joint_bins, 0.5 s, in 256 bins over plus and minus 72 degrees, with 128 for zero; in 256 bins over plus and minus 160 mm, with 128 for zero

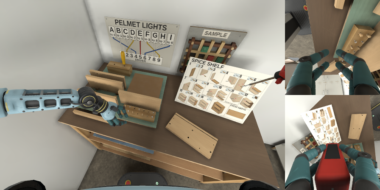R joints 96 99 -47 123 -75 105 67, 348 -403 485, 47 0 -88, -68 64 -36, 30, tips 19 -22 130, 19 24 130, -19 26 130, -19 -25 130. L joints 90 55 -118 116 -84 39 43, 397 103 117, 1 -50 -87, 99 -12 8, 16, tips 19 16 131, 19 -16 131, -19 -16 131, -19 16 131. Torso joints 771. Base. Head 0 52. Camera 128 -1 664, 62 0 -79, 0 -100 0

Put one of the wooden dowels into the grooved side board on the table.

128 128 128 128 128 128 128 35 128 128 128 128 128 128 128 128 128 128 128 128 119 93 137 113 80 127 227 37 128 128 128 128 128 128 128 128 128 128 128 128 128 128 128 128 128 128
